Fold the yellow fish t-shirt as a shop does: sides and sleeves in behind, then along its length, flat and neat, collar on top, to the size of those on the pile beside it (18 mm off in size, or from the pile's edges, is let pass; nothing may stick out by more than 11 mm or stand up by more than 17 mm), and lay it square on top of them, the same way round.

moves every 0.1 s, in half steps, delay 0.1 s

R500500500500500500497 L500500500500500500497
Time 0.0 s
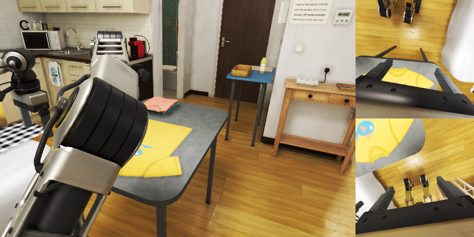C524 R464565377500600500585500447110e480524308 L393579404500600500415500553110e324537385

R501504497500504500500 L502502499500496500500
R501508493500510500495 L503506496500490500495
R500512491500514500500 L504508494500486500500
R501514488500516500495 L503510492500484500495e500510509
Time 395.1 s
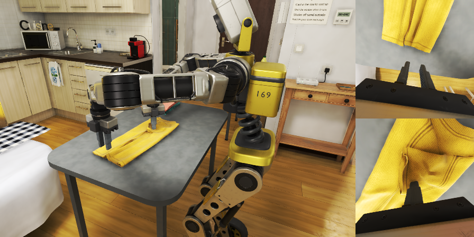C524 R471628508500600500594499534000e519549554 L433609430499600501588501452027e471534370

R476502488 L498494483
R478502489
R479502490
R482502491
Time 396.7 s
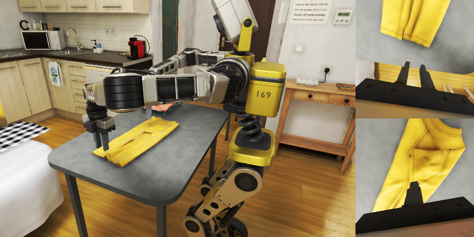C524 R469611509499600500598500518000e522539559 L432608427500600500588500453027e471534369

R541484535499514498500e535484538
R532490528500510500500e528488528
R519496515
hold
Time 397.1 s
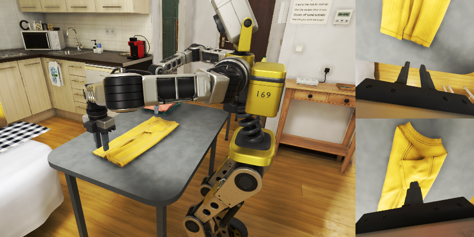C524 R477608516500600500600500509000e528537565 L432608427500600500588500453027e471534369

R500500500
hold
L504500503500500500497
L515504517
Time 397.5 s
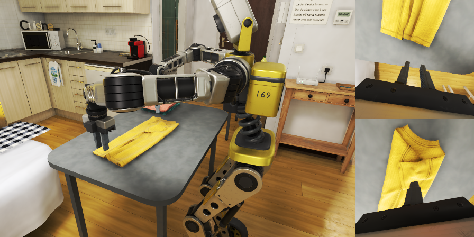C524 R477608516500600500600500509000e528537565 L433608427500600500588500453024e471534369

L530506532500502500495
L543510545
L551512552500502500494
L558516556
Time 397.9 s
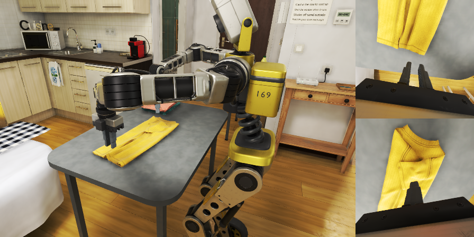C524 R477608516500600500600500509000e528537565 L441610436500600500588500452013e469534373

L560520559500502500495e481500537
L560522561e479498547
L559526558500502500493
L550528551500502500500
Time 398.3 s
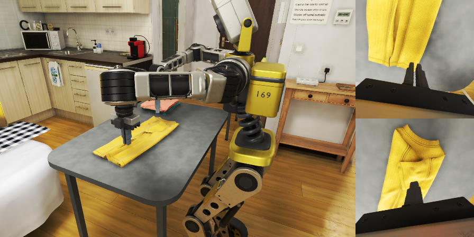C524 R477608516500600500600500509000e528538565 L454615449500600500587500451000e465535382

L544528543500502500500
L536532535
L531534529
L523534524
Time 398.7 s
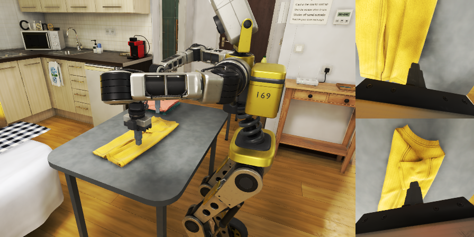C524 R477608516500600500600500509000e528537565 L463622457500600499587500450000e462538391

L519534520
L514532513
L511530508
L508524507
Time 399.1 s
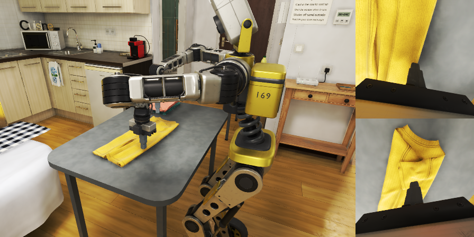C524 R477608516500600500600500509000e528537565 L466629460500600500587500450000e461543395

L504520503
hold
L500504500
hold
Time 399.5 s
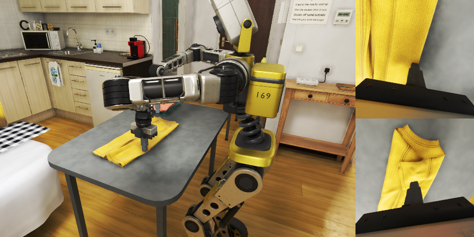C524 R477608516500600500600500509000e528537565 L467631460500600500587500450000e461544396

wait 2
L500504500
L500508500
L500510500
L500510500
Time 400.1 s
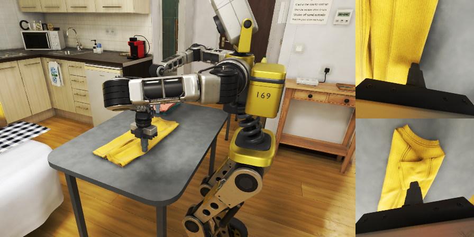C524 R477608516500600500600500509000e528537565 L467632460500600500587500450000e461545396

hold
L500512500
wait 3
L502510499
hold
hold
L502512499
hold
hold
L502502499
L502490499501502497500
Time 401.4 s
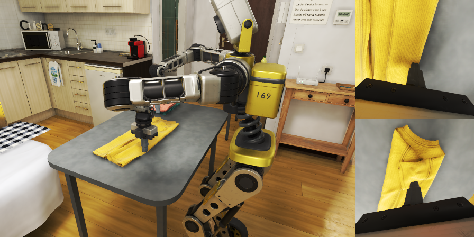C524 R477608516500600500600500509000e528537565 L467632461499600500587501450000e461545396

L500478500
L499466498499500498500
L501462493
L503460487
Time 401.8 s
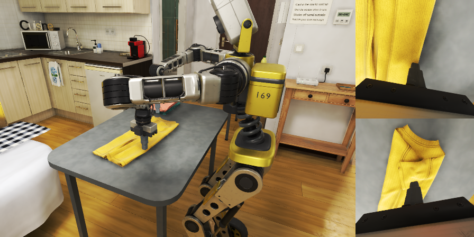C524 R477608516500600500600500509000e528537565 L467627460501600500586499449000e461541394

L504462469
L505464453e515476445
L507470438e521474435
L507474434
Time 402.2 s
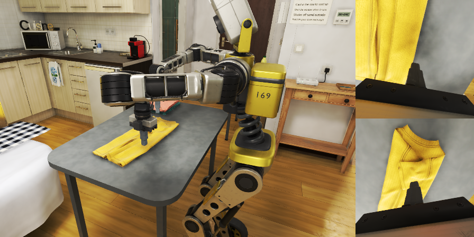C524 R477608516500600500600500509000e528537565 L467618452501600500586500449000e465536383

L508480440
L507486452
L503492471
hold
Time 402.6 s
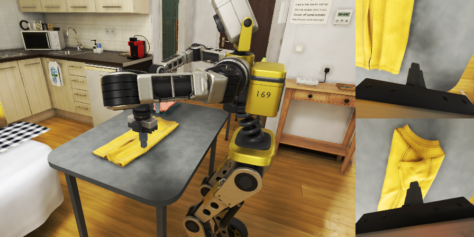C524 R477608516500600500600500509000e528537565 L469614440501600500586500449000e470535372

hold
hold
R498496501500504500510 L497496511502498499510
R499492503497510499508 L490488521504498498508
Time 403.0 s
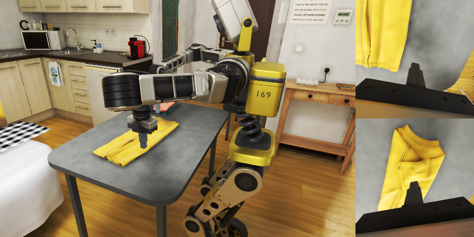C524 R477608516500600500600500509000e528537565 L469614440501600500586499450000e469535373

R498488505497512499500 L486484530504498498500
R496486506498514501505 L485480537505496497506
R496484506498516501500 L483476542507496496500
R496484506496518500506 L481474546507496496506
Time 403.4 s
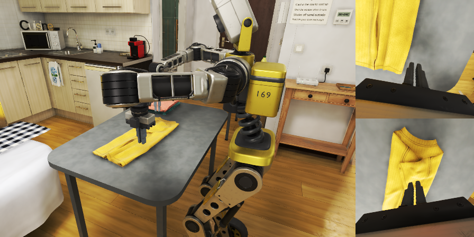C524 R476605517500600498600500499012e529536566 L466610447503600504588499452012e467533377

R496482506496520500500 L480472548505494497500
R495480507496522500506 L479470551508494498506
R495478507496522500500 L478470554508494498500
R496480509498520501505 L478472554507494496505
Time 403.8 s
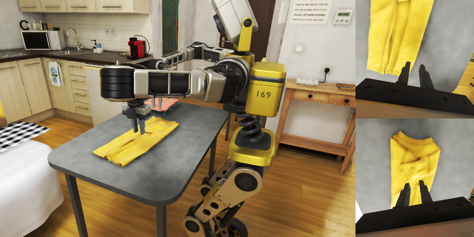C524 R476601519499600495599500483024e531534568 L461604458505599509589500455024e464532384

R497480508498520501500 L479472551507496496500
R496482506496520500504 L481474546507496496504
R496484506496518500500 L483476542508496498500
R496486506498514501503 L484478539506496499503e495488530
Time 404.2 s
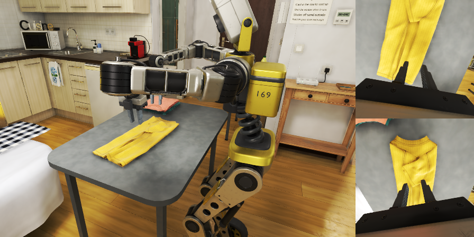C524 R475597520498600493595500468033e533533569 L457598469507599514591499458033e463531391

R497488504498512501500 L487482531504496498500
R499490503498510501500 L489486523504498498500
L494492514
R500498500
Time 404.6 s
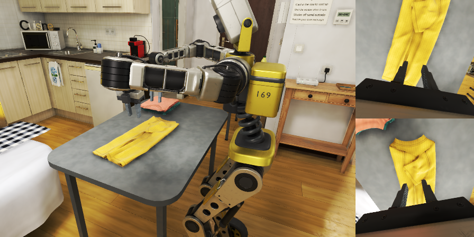C524 R474594521496600492592500460036e534532569 L454594475508598517592500460036e462529395

hold
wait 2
B499500500
B493500500
B483500500
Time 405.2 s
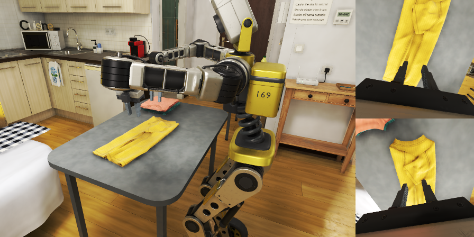C524 R474594521496600492592500461036e534532569 L455594475508598517592500460036e463529395

B470500500
R504498498500500500500 B459500500
B450500500
B443500500
